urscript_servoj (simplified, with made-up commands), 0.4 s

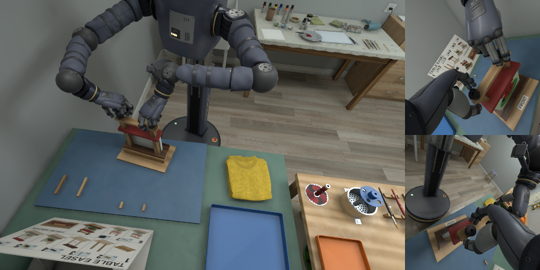R joints 75 19 -71 64 108 -97 -89, 539 -60 298, 0 0 -100, -71 71 0, 43, tips 15 18 124, 24 76 125, 6 76 125, -10 40 66, -22 39 59. L joints 87 40 -96 117 50 -67 69, 516 82 297, 0 0 -100, -95 30 0, 44, tips 15 -17 124, 24 -76 126, 6 -77 126, -10 -40 66, -21 -39 60. Torso joints 782. Base. Camera 920 458 922, -57 -22 -80, -43 90 6
right: servoj([1.3073, 0.3282, -1.2306, 1.1137, 1.8811, -1.6971, -1.5515])
right: rq_move(139)
right: set_thumb([0.015, 0.018, 0.124])
right: set_index([0.024, 0.076, 0.125])
right: set_middle([0.006, 0.076, 0.125])
right: set_ring([-0.010, 0.040, 0.066])
right: set_little([-0.022, 0.039, 0.059])
left: servoj([1.5200, 0.7044, -1.6782, 2.0445, 0.8786, -1.1730, 1.1957])
left: rq_move(138)
left: set_thumb([0.015, -0.017, 0.124])
left: set_index([0.024, -0.076, 0.126])
left: set_middle([0.006, -0.077, 0.126])
left: set_ring([-0.010, -0.040, 0.066])
left: set_little([-0.021, -0.039, 0.060])
set_torso([0.782])
set_base([0.000, 0.000, 0.0000])

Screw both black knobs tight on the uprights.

right: servoj([1.4548, 0.1470, -1.4995, 0.8681, 1.9741, -1.9276, -2.1444])
right: rq_move(140)
right: set_thumb([0.016, 0.018, 0.124])
right: set_little([-0.021, 0.039, 0.059])
left: servoj([1.4972, 0.5179, -1.6472, 1.9981, 0.8371, -1.6364, 1.7897])
left: set_thumb([0.015, -0.017, 0.125])
left: set_middle([0.007, -0.077, 0.126])
left: set_little([-0.021, -0.039, 0.059])
set_base([0.000, 0.000, -0.0002])
